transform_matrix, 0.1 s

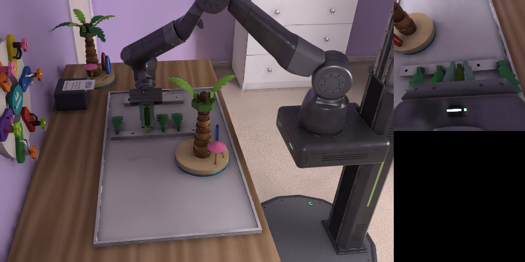R 633 -90 49, 0 74 -67, 100 0 0, 19. Base. Camera 625 1091 838, -11 -81 -57, -99 12 2
matrix: -0.001 1.000 -0.002 0.633 0.672 0.002 0.741 -0.090 0.741 -0.001 -0.672 0.049; gripper: 0.019
base: 0.000 0.000 0.000

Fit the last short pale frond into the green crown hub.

matrix: -0.002 1.000 -0.001 0.633 0.673 0.002 0.740 -0.090 0.740 0.001 -0.673 0.049; gripper: 0.000
